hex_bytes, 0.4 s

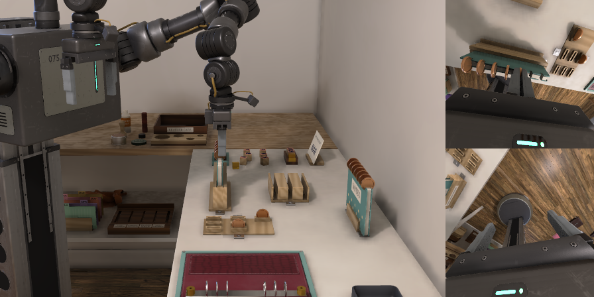R -283 228 1202, 0 100 0, -53 0 -85, 110. L -2 429 1446, 0 100 0, 0 0 -100, 3. Camera 570, 0 28 96, 100 0 0

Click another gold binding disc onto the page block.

8008018008008008000007FE801805800800800DAB
